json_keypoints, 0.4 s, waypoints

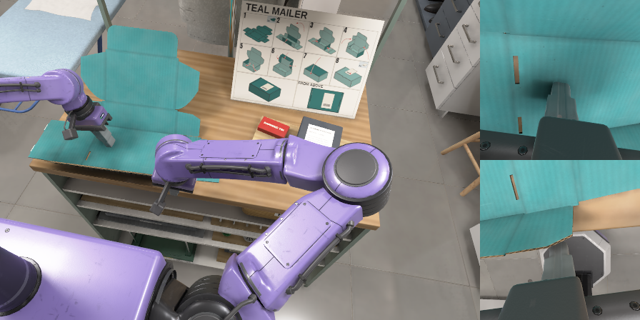R 364 -74 44, 16 18 -97, 7 -98 -17, 0. L 490 168 15, 0 -27 -96, -2 -96 27, 0. Camera 13 -270 749, 56 6 -83, 18 -98 6
{"right": {"points": [344.1, -95.7, 160.8, 363.0, -64.3, 46.1, 364.4, -84.0, 42.7]}, "left": {"points": [489.2, 200.3, 130.8, 489.6, 158.7, 17.8, 489.9, 177.9, 12.4]}}

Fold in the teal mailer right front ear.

{"right": {"points": [348.1, -95.2, 159.8, 366.7, -63.9, 45.0, 368.1, -83.9, 41.6]}, "left": {"points": [490.9, 202.7, 119.7, 490.0, 161.4, 6.6, 490.4, 180.7, 1.3]}}
